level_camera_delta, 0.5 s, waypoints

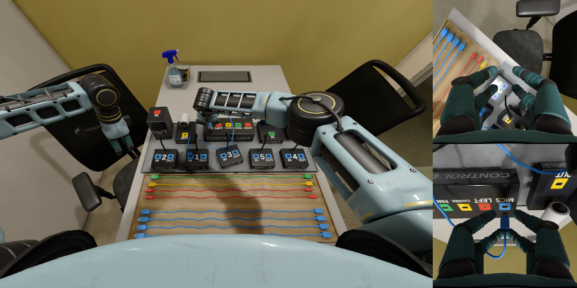R -36 539 479, 0 90 45, -100 -1 0, 26, tips 19 -21 131, 19 21 131, -19 9 130, -19 -9 130. L -338 468 286, -20 97 -16, -65 0 76, 23, tips 19 20 131, 19 -20 131, -19 -20 131, -19 20 131. Base. Head 0 57. Camera 685, 0 84 54, 100 0 0

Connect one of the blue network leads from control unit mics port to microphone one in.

R501520501503498500499i500500500m500486493r500513493 L500500500500500500500t500500500i500500500m500500500r500501500 B500500500
